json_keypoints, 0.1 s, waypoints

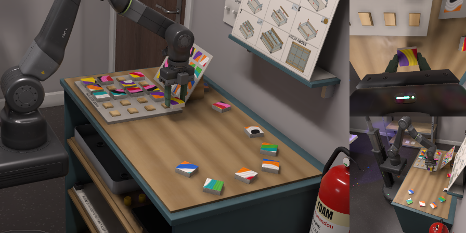R 550 -95 85, 0 -1 -100, 99 10 0, 49. Base. Camera -300 -1622 905, 44 78 -45, 89 -45 7
{"arm": {"points": [549.7, -94.3, 205.0, 515.6, -98.7, 85.0, 584.3, -91.5, 85.1]}, "base": [0.0, 0.0, 0.000]}

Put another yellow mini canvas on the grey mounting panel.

{"arm": {"points": [541.7, -41.0, 205.5, 513.6, -51.1, 85.4, 569.9, -30.1, 85.5]}, "base": [0.9, 0.2, 0.000]}
